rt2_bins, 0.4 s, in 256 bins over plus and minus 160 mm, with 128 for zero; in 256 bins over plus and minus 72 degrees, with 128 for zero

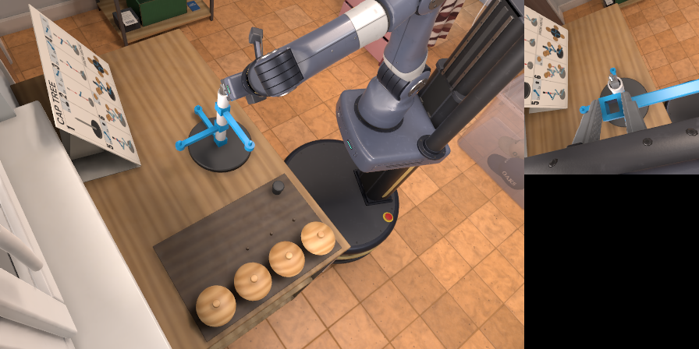R 555 57 333, 19 -58 -79, -95 -32 1, 29. Base. Camera 707 644 1005, -21 -45 -87, -97 20 13

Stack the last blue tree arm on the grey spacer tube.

0 132 125 131 128 128 133 214 128 128 128
